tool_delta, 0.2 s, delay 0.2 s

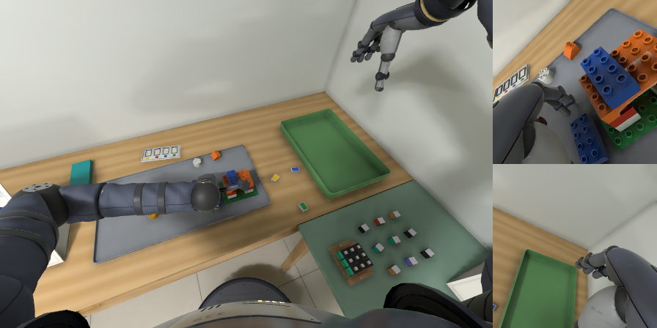R 266 232 428, 0 100 0, -7 0 100, 96, tips 15 -12 123, 21 106 124, 4 106 125, -13 107 122, -28 104 102. L -113 626 326, -1 100 0, 27 0 -96, 74, tips 15 -2 124, 24 -90 125, 6 -91 125, -10 -40 66, -21 -39 59. Camera 665, 0 81 59, 100 0 0

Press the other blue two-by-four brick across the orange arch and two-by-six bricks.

R500500500500500500500 L501500516500500500483t500492500i500510500m500508500r500500500l499500500
